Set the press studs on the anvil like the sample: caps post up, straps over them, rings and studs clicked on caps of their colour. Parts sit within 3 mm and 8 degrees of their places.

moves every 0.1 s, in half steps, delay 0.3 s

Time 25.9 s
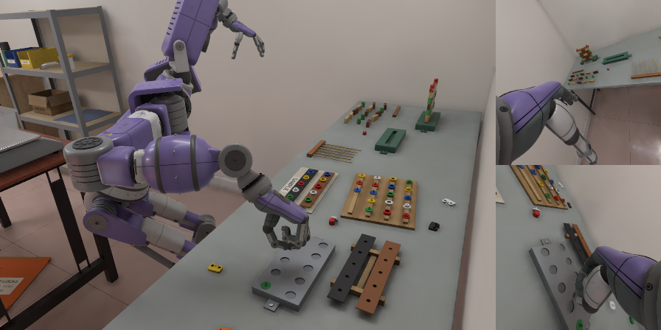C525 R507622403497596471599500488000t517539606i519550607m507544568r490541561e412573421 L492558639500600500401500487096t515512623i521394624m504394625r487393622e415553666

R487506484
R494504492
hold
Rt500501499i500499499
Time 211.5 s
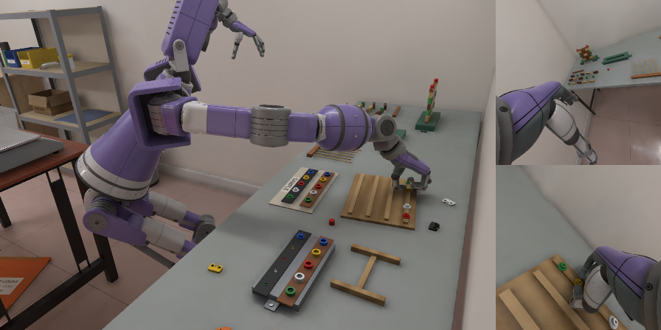C525 R599632474500600500599500488005t517533607i518562608m506543574r490540566e504571457 L492558639500600500401500487096t515512623i521394624m504394625r487393622e415553666

R500502500t500502498i500498498m500500497r500500497
hold
Rt501505498i501496498m500500497r500500497
Ri501495498m500500497r500500497
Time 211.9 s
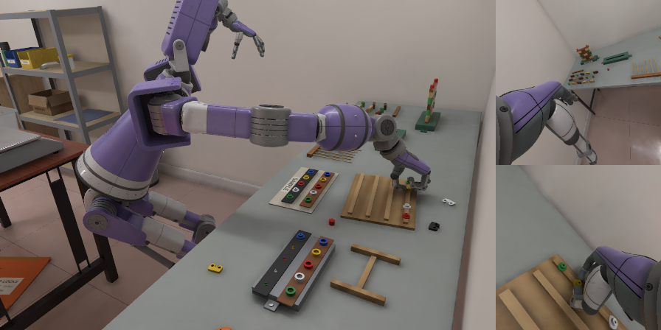C525 R599632474500600500599500488005t517531607i518560609m506543574r490540566e504571456 L492558639500600500401500487096t515512623i521394624m504394625r487393622e415553666

Rm500500497r500500497
Rm500500497
R500498500m500500497r500501498
R500490500
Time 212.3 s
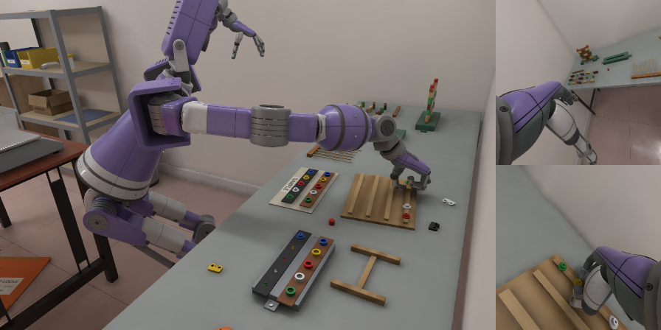C525 R599632474500600500599500488005t518532606i518560608m506544569r490540561e504571457 L492558639500600500401500487096t515512623i521394624m504394625r487393622e415553666

R498480499
R490466494m500501499r500501499
R476456485
R452460467
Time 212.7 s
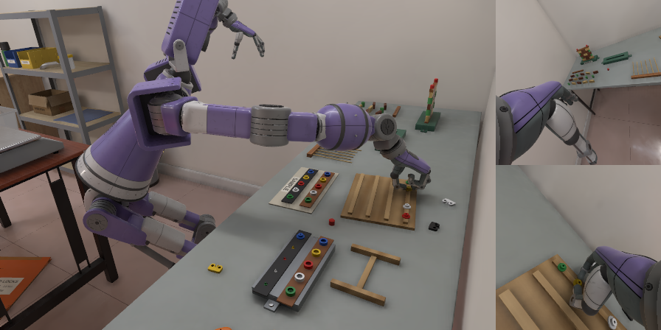C525 R599631474500600500599500488005t518532607i518560608m506544566r490541559e504570456 L492558639500600500401500487096t515512623i521394624m504394625r487393622e415553666

R430474452e439476423
R415488442
R408498439
R406502437
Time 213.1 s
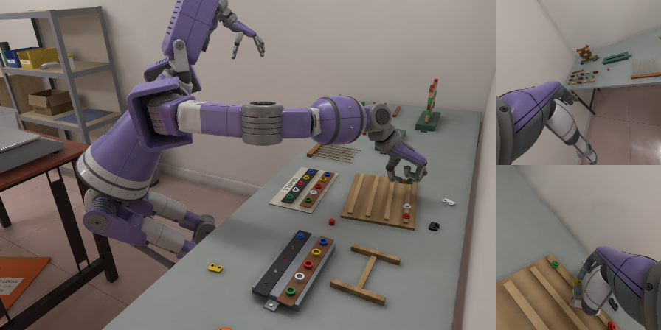C525 R591623468500600500599500488005t518532607i518560608m506544566r490542558e496566445 L492558639500600500401500487096t515512623i521394624m504394625r487393622e415553666

R406502437
R406502437
R406504437
R406502437
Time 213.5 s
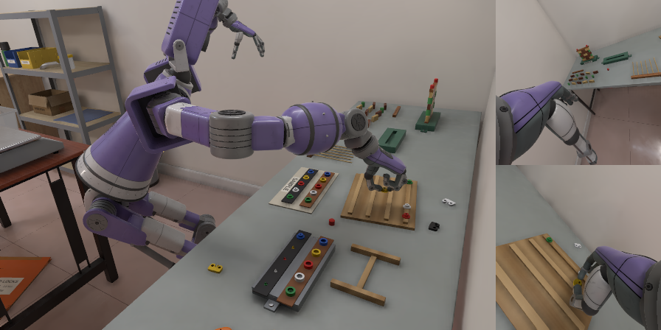C525 R574623457501600500599499488005t518532607i518560608m506544566r490542558e483566433 L492558639500600500401500487096t515512623i521394624m504394625r487393622e415553666

R408502439
R406502437
R408502439e395528482
R406502437e392534488
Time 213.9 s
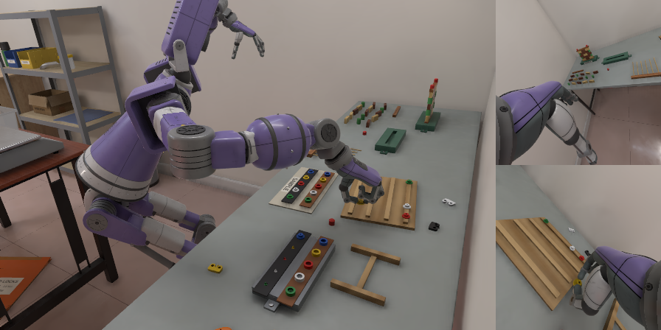C525 R555623444501600500599499488005t518532607i518560608m506544566r490542558e463570422 L492558639500600500401500487096t515512623i521394624m504394625r487393622e415553666

R406502437e395534495
R414502444e407528503
R418504445e413526508
R429506454e430526512
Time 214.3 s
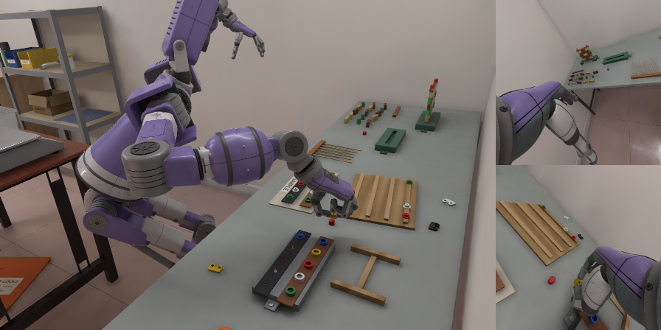C525 R534623430501600500599499488005t518532607i518560608m506544566r490542558e436578417 L492558639500600500401500487096t515512623i521394624m504394625r487393622e415553666

R438508459
R452510467
R462512474
R474510481
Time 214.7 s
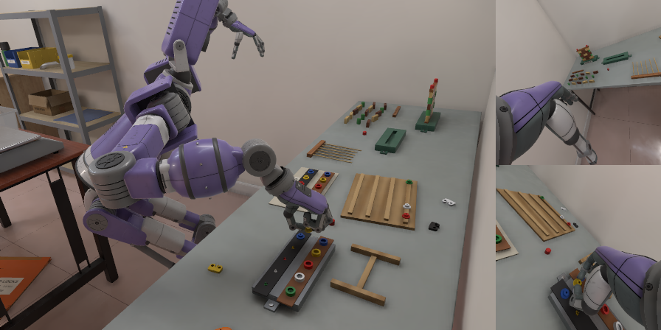C525 R520624421500600500599500488005t518532607i518560608m506544566r490542558e423582419 L492558639500600500401500487096t515512623i521394624m504394625r487393622e415553666

R483506489
hold
R498502499
hold
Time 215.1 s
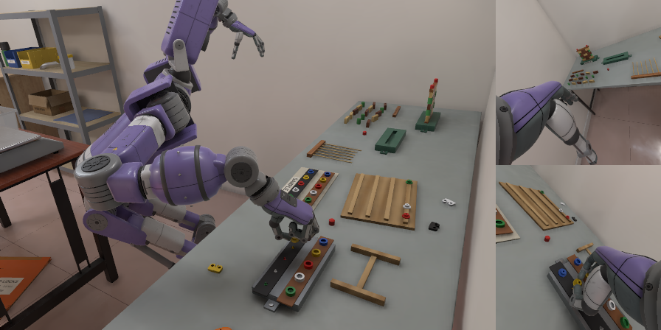C525 R513626416500600500599500488005t518532607i518560608m506544566r490542558e414584421 L492558639500600500401500487096t515512623i521394624m504394625r487393622e415553667

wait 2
R500504500
R500510500
R500514500
R500516500
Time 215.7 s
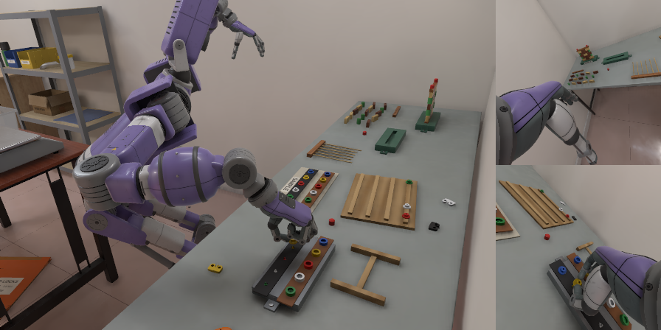C525 R512627416500600500599500488005t518532607i518560608m506544566r490542558e414584421 L492558639500600500401500487096t515512623i521394624m504394625r487393622e415553667

R500514500
R500510500t499503498
hold
hold
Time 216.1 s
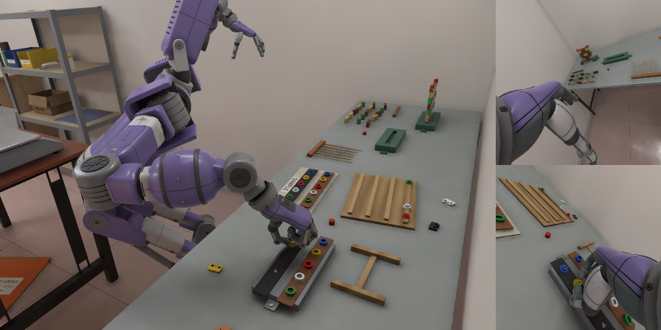C525 R512629416500600500599500488005t518532607i518560608m506544566r490542558e414584421 L492558639500600500401500487096t515512623i521394624m504394625r487393622e415553667

hold
hold
hold
Rt500502499i500497499
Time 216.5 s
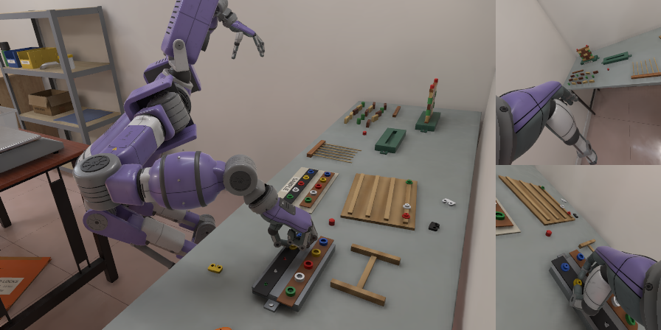C525 R512630416500600500599500488005t518532607i518560608m506544566r490542558e414584421 L492558639500600500401500487096t515512623i521394624m504394625r487393622e415553667

Rt501500500i500499500
Rt500499500i500501500
Rt500498500i500502500
Rt500497500i500503500
Rt500498500i500504500m500499504r500499503
Ri500503499m500499505r500499505
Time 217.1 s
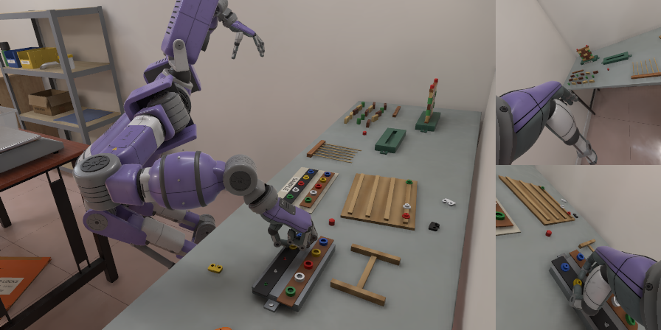C525 R512630416500600500599500488006t518531607i518561609m506544566r490542558e414584421 L492558639500600500401500487096t515512623i521394624m504394625r487393622e415553667

Rt499500500m500500506r500499506
Rm500500505
Rr500500503
R500494500
